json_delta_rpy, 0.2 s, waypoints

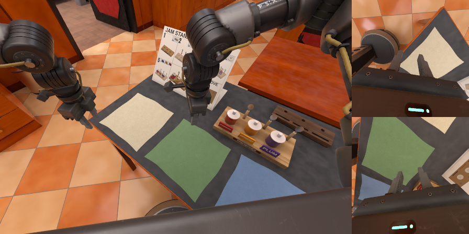R 438 -109 163, 0 0 -100, 100 -2 0, 40. L 479 264 144, -1 0 -100, 96 -28 -1, 40. Base. Head -7 53. Camera 124 -8 585, 60 -7 -80, -12 -99 0

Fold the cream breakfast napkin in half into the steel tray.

{"right": {"position": {"x": 30.7, "y": 60.9, "z": -19.1}, "rotation": {"roll": 0.1, "pitch": 0.1, "yaw": -0.6}}, "left": {"position": {"x": 57.6, "y": -21.9, "z": -17.4}, "rotation": {"roll": 0.0, "pitch": -0.4, "yaw": -8.9}, "grip": 0.39}}
